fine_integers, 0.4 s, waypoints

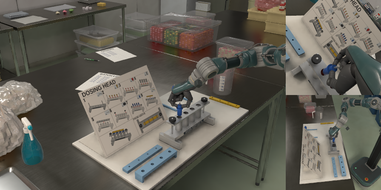R 482 -259 175, 0 -1 -100, 100 -8 0, 5, tips 18 32 106, 18 60 109, 7 45 63, -10 42 56, -22 42 51. Base. Camera 343 966 861, 22 -87 -45, -97 -24 -1
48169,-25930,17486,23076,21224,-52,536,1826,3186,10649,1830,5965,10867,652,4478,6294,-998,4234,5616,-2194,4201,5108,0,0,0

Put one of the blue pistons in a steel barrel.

48068,-25958,16451,22867,21208,21,0,1862,3809,10313,2024,4929,10308,654,4483,6290,-1046,4173,5677,-2159,4202,5095,4,4,-3
